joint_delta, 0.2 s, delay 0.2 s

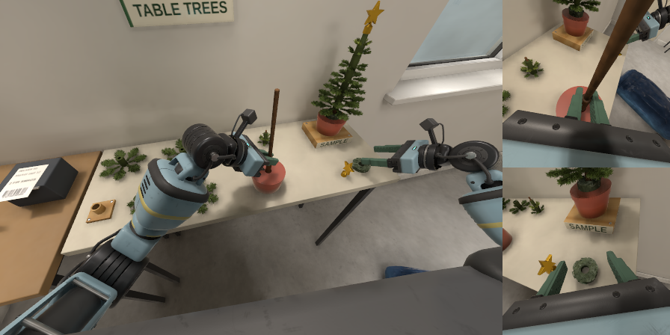R joints 30 53 13 100 -97 61 -35, 544 -454 859, 69 42 -59, 53 -85 1, 74. L joints 71 3 -42 102 -134 74 -9, 526 -111 911, 29 -75 -60, -93 -37 1, 14. Torso joints 374. Base. Head -8 50. Camera 202 -11 1271, 64 -9 -77, -14 -99 0

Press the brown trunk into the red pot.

R500499499499500499499500 L472501500489490479476486 T501 B500500500
